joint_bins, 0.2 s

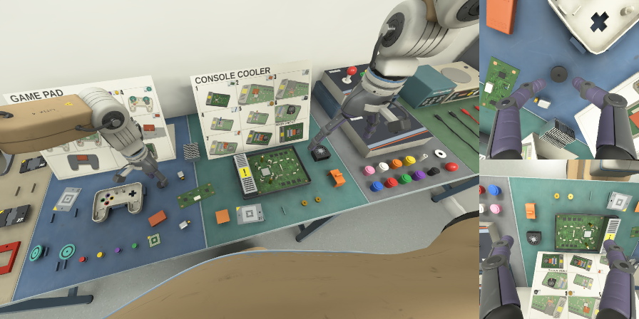R joints -36 136 40 130 -61 22 75, 307 -327 269, 0 0 -100, 0 100 0, 126, tips 0 -74 146, 0 74 147. L joints 83 11 -112 65 -66 3 11, 444 177 51, 0 0 -100, 71 70 0, 37, tips 0 27 146, 0 -27 147. Torso joints 631. Base. Camera 85 -19 627, 53 -14 -84, -25 -97 0

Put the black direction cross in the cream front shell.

128 128 128 128 128 128 128 255 128 128 128 128 128 128 128 127 128 127 128 128 130 76 128 128 128 128 128 128 128 128 128 128
